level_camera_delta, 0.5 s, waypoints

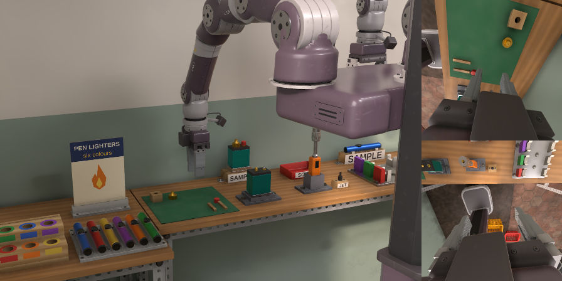R 425 282 1481, 0 100 0, 84 0 54, 94. L -43 517 1471, 1 100 0, -41 0 91, 40. Base. Camera 1408, 0 28 96, 100 0 0

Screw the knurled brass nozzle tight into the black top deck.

R499500500500500500500 L432539499500499501500
